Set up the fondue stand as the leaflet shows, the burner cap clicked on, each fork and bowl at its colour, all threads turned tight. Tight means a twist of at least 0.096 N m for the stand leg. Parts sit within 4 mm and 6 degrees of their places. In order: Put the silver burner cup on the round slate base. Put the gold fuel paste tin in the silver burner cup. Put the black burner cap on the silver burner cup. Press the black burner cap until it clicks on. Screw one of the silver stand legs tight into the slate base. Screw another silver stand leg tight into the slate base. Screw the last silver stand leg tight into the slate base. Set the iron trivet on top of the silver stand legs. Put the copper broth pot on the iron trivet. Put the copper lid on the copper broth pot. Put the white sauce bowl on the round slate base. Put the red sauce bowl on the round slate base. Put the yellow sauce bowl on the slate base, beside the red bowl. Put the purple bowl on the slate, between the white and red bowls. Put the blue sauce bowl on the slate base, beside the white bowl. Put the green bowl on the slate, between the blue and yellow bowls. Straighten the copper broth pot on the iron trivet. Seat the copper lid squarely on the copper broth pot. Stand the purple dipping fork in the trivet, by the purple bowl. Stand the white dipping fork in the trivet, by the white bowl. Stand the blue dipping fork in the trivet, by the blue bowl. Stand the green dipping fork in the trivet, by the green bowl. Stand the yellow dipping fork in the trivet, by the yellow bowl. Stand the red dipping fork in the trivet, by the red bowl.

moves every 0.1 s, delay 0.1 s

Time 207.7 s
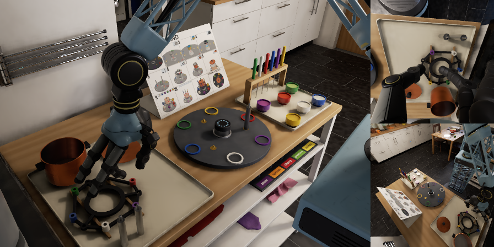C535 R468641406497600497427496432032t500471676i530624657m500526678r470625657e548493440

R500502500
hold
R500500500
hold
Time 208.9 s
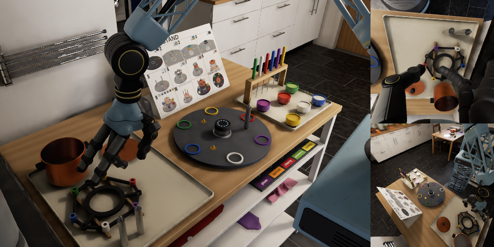C535 R468635415497600497427496432032t500471676i530624657m500526678r470625657e554491444

R500513507
R500513502e494508504
R500509500e495506502
R500505500e497503500
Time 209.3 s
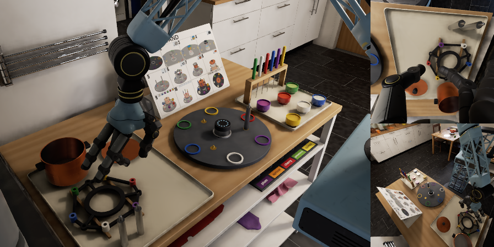C535 R469641418497600497427496432032t500471676i530624657m500526678r470625657e552494446

Re499501500
hold
hold
hold
hold
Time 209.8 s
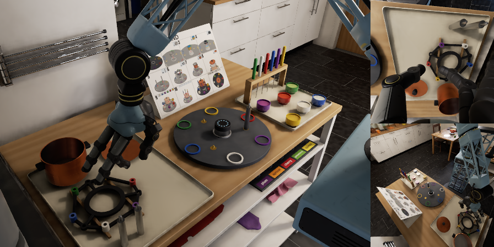C535 R469642418497600497427496432032t500471676i530624657m500526678r470625657e552495446

R500493494500496500500
R499485486500491500500
R498482472501484500500
R497485459501476500500
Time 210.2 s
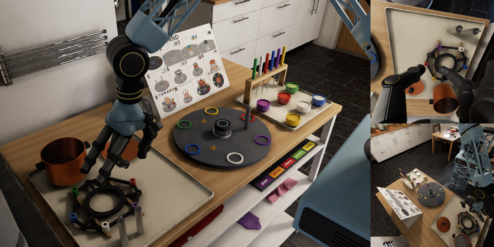C535 R468637412497600497437496423032t500471676i530624657m500526678r470625657e552493444

R496489449500470500500e487505495
R495492445500467500500e483510496
R496497446500467500500
R497502449500470500500
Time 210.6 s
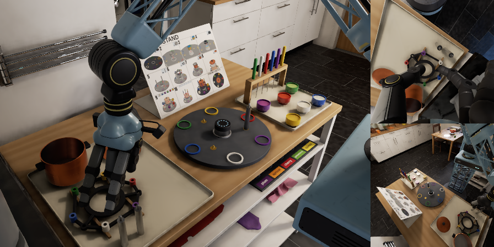C535 R466633389499600497480497402032t500471676i530624657m500526678r470625657e545495441

R497508461499477500500
R498513476499485500500
R499516489499493500500
R500516496
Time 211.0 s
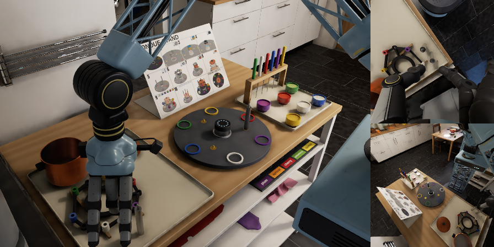C535 R465638377500600496505496400032t500471676i530624657m500526678r470625657e537501438

R501512499
R501506501
R500502501
hold
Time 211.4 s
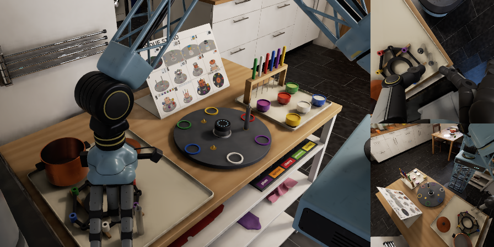C535 R465642377500600496505496400032t500471676i530624657m500526678r470625657e535502438

hold
hold
hold
R500508500e496506502
R499516501e491511502
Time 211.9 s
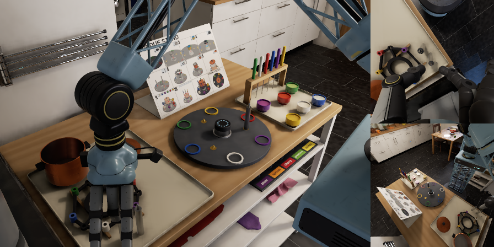C535 R465643377500600496505496400032t500471676i530624657m500526678r470625657e534503439

R499522501e489513501
R500522500e489513499
R501520499e490511499
R501517500e492509499
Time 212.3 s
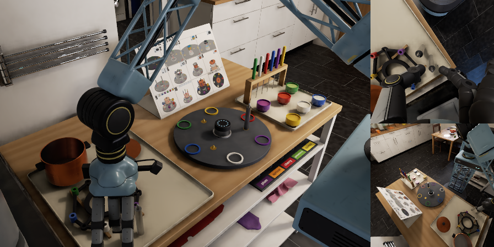C535 R465652377500600496505496400032t500471676i530624657m500526678r470625657e530509439

R500511500e495506499
R500506501e497504500
hold
hold
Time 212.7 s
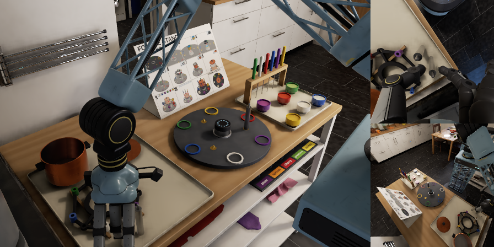C535 R465656377500600496505496400032t500471676i530624657m500526678r470625657e528511439

hold
Rt500501500m500499500
Rt500505500m500496500
R500500500500499500500t500508500m500492500
Rt500511500m500490500
Rt500506498i500498502m500491497r500498502
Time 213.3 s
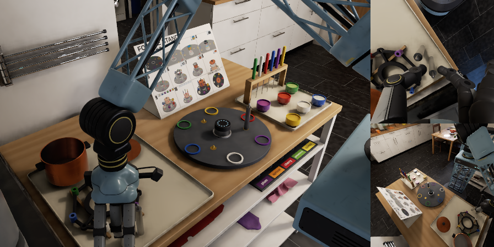C535 R465656377500600496506496400019t500477676i530624657m500520678r470625657e528511439

Rt500500501i500500499m500501500r500501500
Rt500504499i500499500m500494498r500499501
R501500500500499500500t500514495i500496503m500480492r500496503
Rt500524489i500494505m500465483r500493506
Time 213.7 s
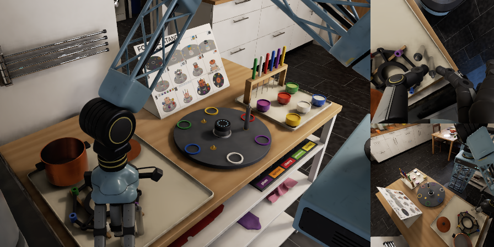C535 R465656377500600496506496400013t500480676i530623658m500517677r470622659e528511439

R500498500t500526487i500493506m500462479r500492507
R500491500500501500500t500525488i500492506m500464481r500494505
R500482502t500524489i500492506m500466482r500494504
R499474512500500500500t500523490i500492505m500467483
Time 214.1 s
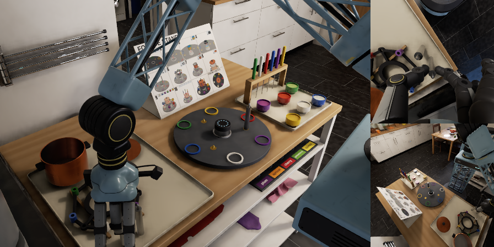C535 R465652378500600496506496400011t500481675i530614665m500516676r470612668e530509439

R497470525500497500500t500522490i500492505r500497502
R496472542500494500500i500492505m500468484e529494523
R496477555500493500500t500521490i500492505r500502498e532501530
R496483562500492500500t500521491i500492505m500469485e531505530
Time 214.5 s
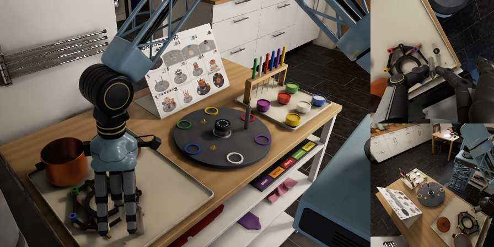C535 R463641394500600496513496401011t500481675i530605671m500516677r470605672e543505448

R497487562500491500500i500491504e529506528
R498489562501491500500t500520491i500492504e528507526
R502492562501491500500m500470485
R505493562501491500500
